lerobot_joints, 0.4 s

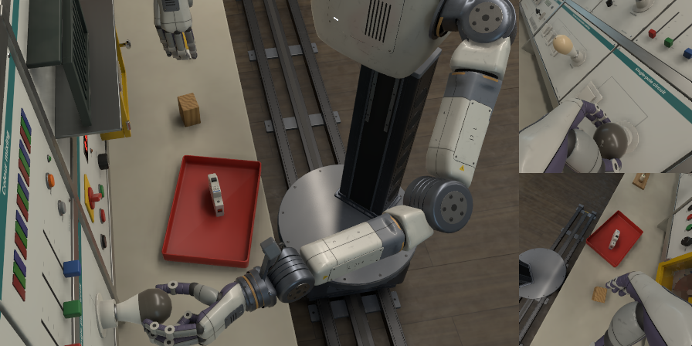R joints 4 140 -17 136 -41 44 157, 292 -326 249, -43 -19 -88, 67 59 -45, 96, tips 15 -12 123, 21 106 124, 4 106 125, -13 107 122, -28 104 102. L joints 52 17 -43 61 40 -5 88, 816 65 247, 47 -88 -3, -88 -46 -7, 51, tips 14 -13 124, 23 -79 126, 6 -79 125, -10 -42 56, -22 -42 51. Torso joints 740. Base. Camera 1072 468 1225, -47 -36 -81, -61 79 0
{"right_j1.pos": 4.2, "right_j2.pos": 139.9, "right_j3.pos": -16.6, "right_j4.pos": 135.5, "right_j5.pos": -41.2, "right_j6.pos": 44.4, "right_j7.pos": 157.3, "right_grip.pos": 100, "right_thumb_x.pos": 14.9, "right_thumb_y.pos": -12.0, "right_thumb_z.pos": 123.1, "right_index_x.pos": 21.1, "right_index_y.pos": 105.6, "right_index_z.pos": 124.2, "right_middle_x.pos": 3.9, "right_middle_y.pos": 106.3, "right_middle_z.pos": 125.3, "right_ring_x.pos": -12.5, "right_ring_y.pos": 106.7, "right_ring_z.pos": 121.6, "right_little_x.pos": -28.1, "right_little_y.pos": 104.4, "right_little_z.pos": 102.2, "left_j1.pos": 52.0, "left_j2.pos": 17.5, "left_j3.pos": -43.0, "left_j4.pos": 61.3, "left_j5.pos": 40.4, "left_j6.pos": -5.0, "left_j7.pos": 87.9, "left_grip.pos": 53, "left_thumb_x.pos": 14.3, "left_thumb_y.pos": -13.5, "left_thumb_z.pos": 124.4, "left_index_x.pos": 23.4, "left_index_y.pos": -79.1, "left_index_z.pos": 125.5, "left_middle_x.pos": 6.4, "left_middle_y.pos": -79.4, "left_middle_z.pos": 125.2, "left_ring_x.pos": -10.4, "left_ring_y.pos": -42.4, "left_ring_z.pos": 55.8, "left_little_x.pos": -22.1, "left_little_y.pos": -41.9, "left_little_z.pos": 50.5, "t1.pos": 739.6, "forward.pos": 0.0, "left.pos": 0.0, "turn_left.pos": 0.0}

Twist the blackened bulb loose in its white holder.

{"right_j1.pos": 4.5, "right_j2.pos": 139.9, "right_j3.pos": -16.8, "right_j4.pos": 135.7, "right_j5.pos": -41.2, "right_j6.pos": 44.3, "right_j7.pos": 157.3, "right_grip.pos": 100, "right_thumb_x.pos": 14.9, "right_thumb_y.pos": -12.0, "right_thumb_z.pos": 123.1, "right_index_x.pos": 21.1, "right_index_y.pos": 105.6, "right_index_z.pos": 124.3, "right_middle_x.pos": 3.9, "right_middle_y.pos": 106.3, "right_middle_z.pos": 125.3, "right_ring_x.pos": -12.6, "right_ring_y.pos": 106.7, "right_ring_z.pos": 121.6, "right_little_x.pos": -28.1, "right_little_y.pos": 104.3, "right_little_z.pos": 102.2, "left_j1.pos": 47.9, "left_j2.pos": 10.1, "left_j3.pos": -24.5, "left_j4.pos": 65.7, "left_j5.pos": 48.5, "left_j6.pos": -32.3, "left_j7.pos": 113.4, "left_grip.pos": 38, "left_thumb_x.pos": 17.2, "left_thumb_y.pos": -33.8, "left_thumb_z.pos": 121.2, "left_index_x.pos": 22.5, "left_index_y.pos": -68.1, "left_index_z.pos": 124.3, "left_middle_x.pos": 6.0, "left_middle_y.pos": -68.1, "left_middle_z.pos": 123.2, "left_ring_x.pos": -10.7, "left_ring_y.pos": -42.6, "left_ring_z.pos": 55.6, "left_little_x.pos": -21.4, "left_little_y.pos": -41.1, "left_little_z.pos": 51.1, "t1.pos": 739.9, "forward.pos": -0.1, "left.pos": -0.1, "turn_left.pos": 0.0}
